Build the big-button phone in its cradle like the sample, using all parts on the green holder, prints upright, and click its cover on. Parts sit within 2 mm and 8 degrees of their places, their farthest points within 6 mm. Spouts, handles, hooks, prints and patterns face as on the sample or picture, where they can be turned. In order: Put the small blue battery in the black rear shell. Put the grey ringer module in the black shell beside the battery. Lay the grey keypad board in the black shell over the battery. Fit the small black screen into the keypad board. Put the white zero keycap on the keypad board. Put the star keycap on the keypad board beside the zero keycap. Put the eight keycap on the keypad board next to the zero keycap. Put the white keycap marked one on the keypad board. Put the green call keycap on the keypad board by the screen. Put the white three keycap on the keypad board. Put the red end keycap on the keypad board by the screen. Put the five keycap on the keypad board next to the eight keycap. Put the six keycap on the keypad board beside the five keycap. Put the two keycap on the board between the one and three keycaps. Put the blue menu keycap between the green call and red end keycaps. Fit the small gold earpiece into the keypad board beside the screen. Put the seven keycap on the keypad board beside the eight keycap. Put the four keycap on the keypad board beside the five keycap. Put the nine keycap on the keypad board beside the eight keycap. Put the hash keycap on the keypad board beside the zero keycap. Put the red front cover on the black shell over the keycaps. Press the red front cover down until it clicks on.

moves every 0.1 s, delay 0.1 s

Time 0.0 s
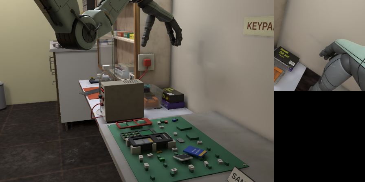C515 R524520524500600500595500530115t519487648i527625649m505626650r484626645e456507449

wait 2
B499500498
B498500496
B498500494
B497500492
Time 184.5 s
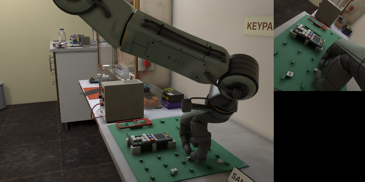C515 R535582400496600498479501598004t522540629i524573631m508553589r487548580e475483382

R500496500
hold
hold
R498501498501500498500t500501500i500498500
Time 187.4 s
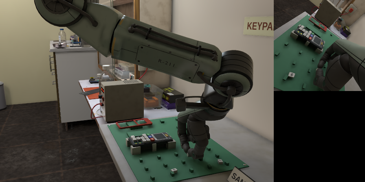C515 R534580399500600499479501598000t522545629i525566631m508553579r487550570e468488382

R498500505501493501500
R498503505501494501500
R498506504500496501500m500500499r500501499
R499505502
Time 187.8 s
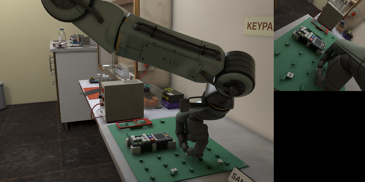C515 R533581401499600501472499596000t522545629i525566631m508553578r487550570e471486382

R500501500500499500500
hold
hold
R500502500503499501500
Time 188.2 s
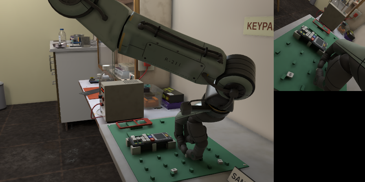C515 R533582401499600501470499595000t522545629i525566631m508553578r487551569e473485383

R500502500505498501500
R501501499
R500502499
hold
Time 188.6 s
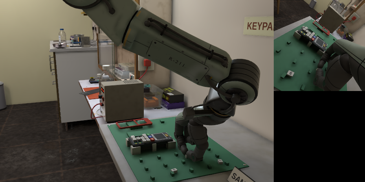C515 R533583401498600505468495595000t522545629i525566631m508553578r487551569e478480381

Rt501503499i500497498
Rt500501500i500499500
Rt500499500i500501500
hold
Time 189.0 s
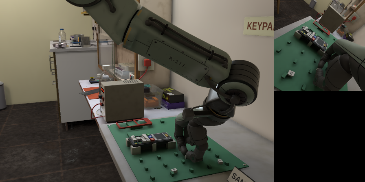C515 R533583401498600505468495595000t522545629i525566631m508553578r487551569e478480381

Rt500498500i500502500
Rt500496500i499505500m500499505r500499504
Rt500495500i499506500m500500507r500499506
Rt500497500m500499508r500499507
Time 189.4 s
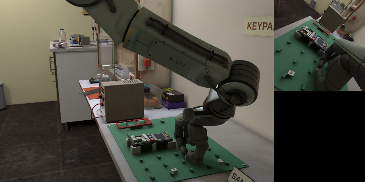C515 R533583401498600505468495595000t522543629i525569631m508553579r487550570e478480381

Rm500500506r500499506
Rm500500505r500499504
Rr500499503
R500498500
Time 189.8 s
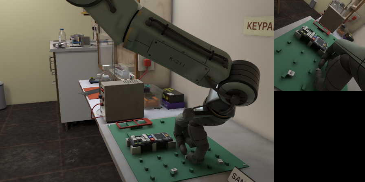C515 R533583401498600505468495595004t522540629i524573631m508552588r487549578e478480381

R500497500
R500496500
R500494500
hold
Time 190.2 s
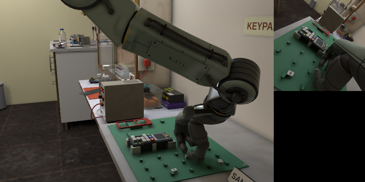C515 R533582401498600505468495595004t522540629i524573631m508552589r487548580e477481381

hold
hold
R500496500500504501500t500498500i499501500
R500493500500509501500
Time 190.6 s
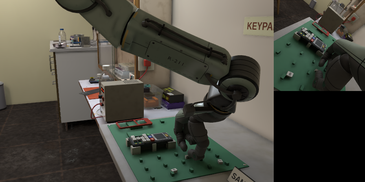C515 R533581401498600505468495595004t522540629i524573631m508552589r487548580e476482381

R499494499499513502500
R499495499499516503500
R501497498499517503500
R501500498499518503500
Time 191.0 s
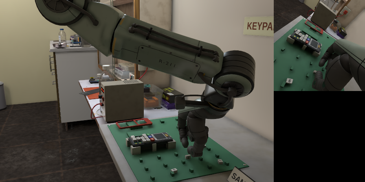C515 R533578401496600504486495599006t522538629i524574631m508552589r487548580e467489381

R501501498500518503500
R500500498500517503500
R501500498500517503500
R500500499500518503500
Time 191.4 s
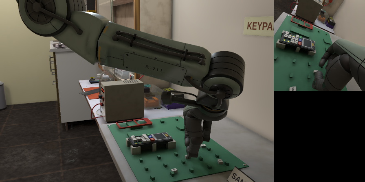C515 R533578400492600505513496599006t522538629i524574631m508552589r487548580e460493381

R500500498500518502500
R501500498500517502500
R500500498501517503500
R500501498501517503500
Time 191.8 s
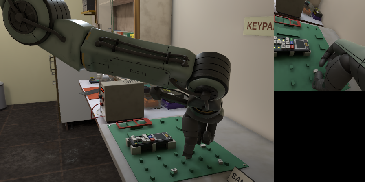C515 R533578399489599508540497592006t522538629i524574631m508552589r487548580e452497382

R500501498501518503500
R500500498501518503500
R500500498501517502500
R500500497502517502500
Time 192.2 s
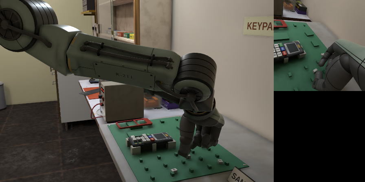C515 R533578399487598513563498578006t522538629i524574631m508552589r487548580e445500383

R500500497502518502500
R501500498502518502500
R500501498502517502500
R499501498502517502500
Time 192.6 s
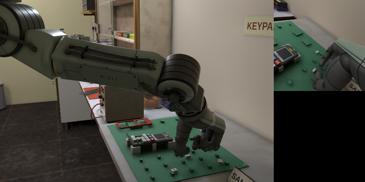C515 R534578398488597520582499558006t522538629i524574631m508552589r487548580e438503384

R499500498502517502500
R499500498502517501500
R500500498502515501500
R500500499502512501500
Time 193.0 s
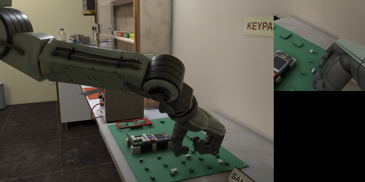C515 R534578397491596526594500534006t522538629i524574631m508552589r487548580e430504386

R500500499501507500500
hold
hold
R500500500500500500500
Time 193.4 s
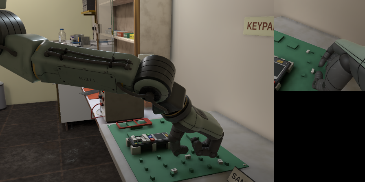C515 R533578397493596529597500523006t522538629i524574631m508552589r487548580e427505387

hold
R499501504500499500500
R499503508
R499508508500498500500
R498511506
R499510503
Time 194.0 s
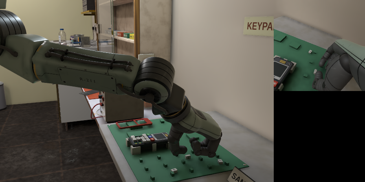C515 R533580399493596529597500525006t522538629i524574631m508552589r487548580e427505387

R500509501
R500505500
hold
hold
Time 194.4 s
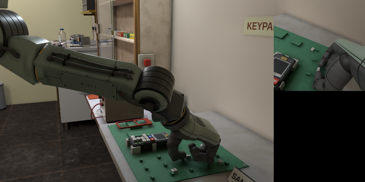C515 R533584400493596529597500525006t522538629i524574631m508552589r487548580e428505387

Rt500502500i500498500
Rt500506500i501494500
hold
Ri501494500
Rt500498500i500499499
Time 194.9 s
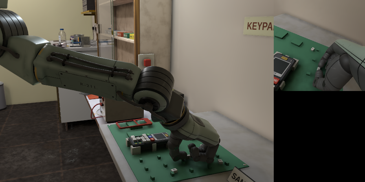C515 R533584400493596529597500525000t522543629i524570631m508552589r487548580e428505387

Rt500501498i500497497m500500498r500500499
Rt501502498i501497498m500500496r500500496
R500499500t501504498i501497499
R500497500t500503499i500498500m500500496r500500496
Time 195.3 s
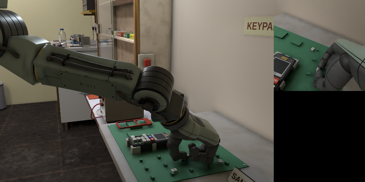C515 R533584400493596529597500525000t522542628i525568630m508552587r487548578e428505387

R501495500t500502499m500500496r500501497
R500494500
R500495499
R500496499
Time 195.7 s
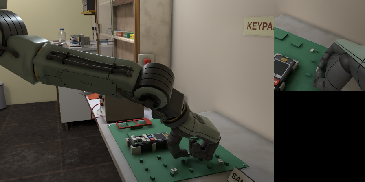C515 R533582400493596529597500525000t522542628i524568631m508552582r487549574e428505387

hold
R500499500
hold
hold
R501495502498500499500
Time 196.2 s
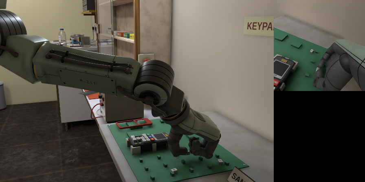C515 R533581400493596529597500525000t522542628i524568631m508552582r487549573e427505387

R501491504496500498500
R502491508491500497500
R503494512486500495500
R504496515484501494500
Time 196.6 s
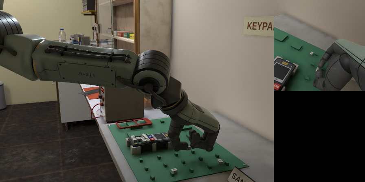C515 R534578402496598519597499525000t522542628i524568631m508552582r487549573e425506388

R504498515484501493500
R504500514483500493500
R504500514483500493500
R504500514484501494500
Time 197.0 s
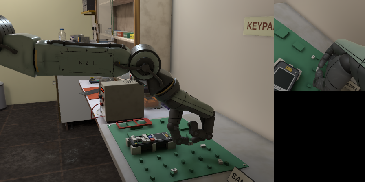C515 R536577407506600493597496525000t522542628i524568631m508552582r487549573e420506391

R504501514484501494500
R504501514483500493500
R504501514483500493500
R505501514484500493500
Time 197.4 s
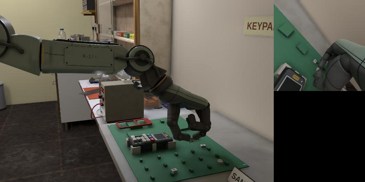C515 R538577412516594469596492526000t522542628i524568631m508552582r487549573e420506393

R505502514484500494500
R504502513483500494500t501503499i501497498
R505502513483501493500m500500499r500501499
R505504513484501493500t501504499i501496498m500501498r500501498
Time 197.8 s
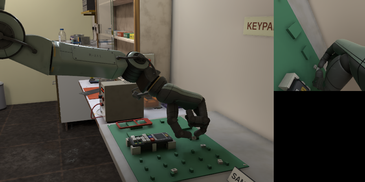C515 R540577417524581447596489527000t522542628i525568631m508552582r487549573e425505398

R504506513485500494500m500501498r500501497
R502509508490500497500m500501498
R501510503496500499500m500500498
R500507500
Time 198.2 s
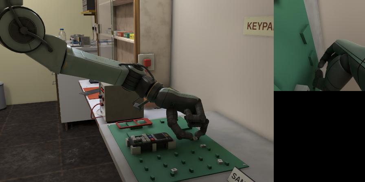C515 R542580421529568433595488529000t523542629i525568631m508554579r487550570e432503405

Rt500503499i500498499m500499500
Rm500500502r500500501
R500500500m500500503r500499502
hold
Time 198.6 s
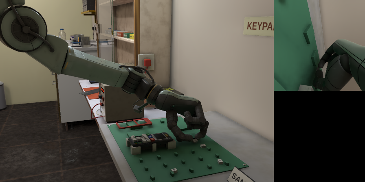C515 R542581421529568433595487529000t522542629i524568631m508553580r487550571e433503406

R500501500498501500500
R500502500496502500500
hold
R501501500
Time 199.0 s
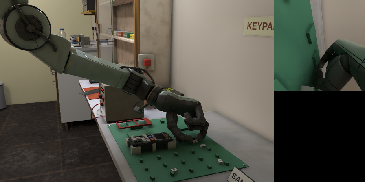C515 R542582421528566430595488528000t522542629i524568631m508553581r487549572e435502407

R500501500
Rt500502499r500500501
Rt500501500i500499500r500500501
Rt500499500i500501500r500500499
Rr500500499
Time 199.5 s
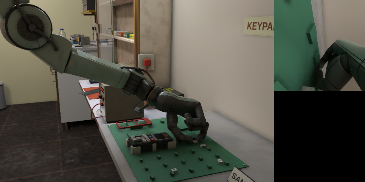C515 R542582421528566430595488528000t522542629i524568631m508553581r487549573e436502408

Rt500498500i500502500
Rt500496500i499505500m500500503r500499504
Rt500497500m500499506r500499506
Rt500499500m500499506r500499506
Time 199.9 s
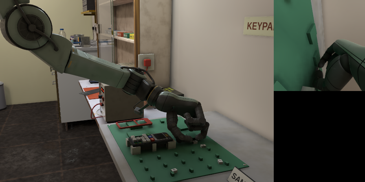C515 R542582421528566430595489528003t522540629i524571631m508553582r487549573e436502408

hold
Rm500500502r500500502
hold
R500499501
R500497501m500500501
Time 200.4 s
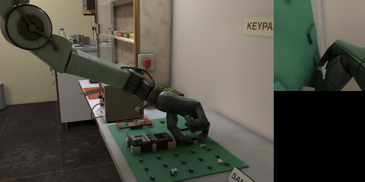C515 R542582421528566430595489528005t522539629i524574631m508552589r487548579e436502408

R499495502
R499495502
hold
R500499500
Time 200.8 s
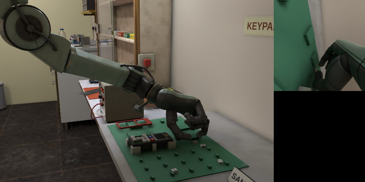C515 R542580422528566430595488528005t522539629i524574631m508552589r487548579e435502407

hold
hold
R500497499504500502500t500499500i500501500
R500495498509500504500
R500495497513500505500
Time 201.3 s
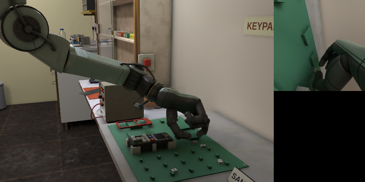C515 R542579422527569433596489527006t522538629i524575631m508552589r487548579e434502407

R501496496515499505500
R501497496516499506500
R501498496517499506500
R501499496517499506500
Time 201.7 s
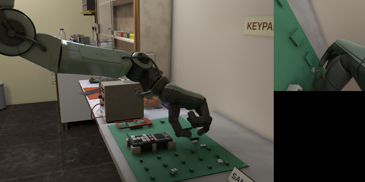C515 R542579421520585451596492526007t522538629i524575631m508552589r487548579e429504401

R501499496517500506500
R501499496516500506500
R501499496516499506500
R501499496517499506500
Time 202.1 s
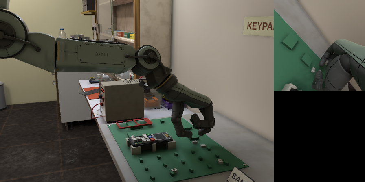C515 R542579420512596474597494525007t522538629i524575631m508552589r487548579e427505397

R501499496517499506500
R502499497515500505500
R502499498512500504500
R500500499507500503500
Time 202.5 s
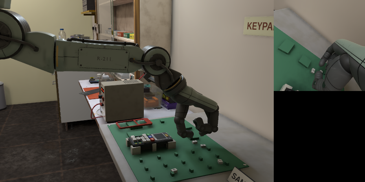C515 R542578420505600497597496525007t522538629i524575631m508552589r487548579e428505394

hold
hold
hold
R499503502
R499506504500499500500
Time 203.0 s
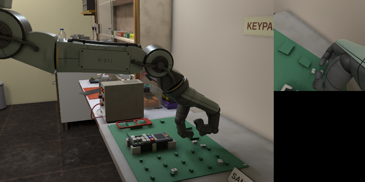C515 R542578420503600501597497525007t522538629i524575631m508552589r487548579e429505394

R500508503
R500510502
R500509501
R500508500
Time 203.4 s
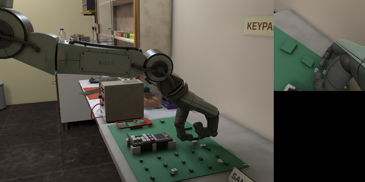C515 R542582421503600501597497526007t522538629i524575631m508552589r487548579e430505394

hold
hold
hold
Rt500504500i500496500
